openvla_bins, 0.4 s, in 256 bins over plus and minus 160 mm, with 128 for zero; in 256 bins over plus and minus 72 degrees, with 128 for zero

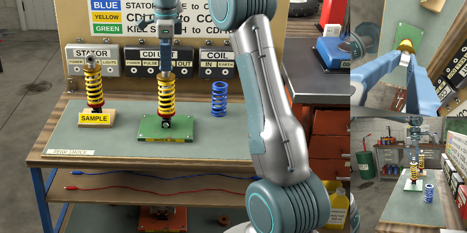R -26 -152 1291, 0 85 52, 0 -52 85, 19. Base. Camera 777, 0 -85 -52

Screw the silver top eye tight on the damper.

128 128 128 128 128 128 124 128 128 128
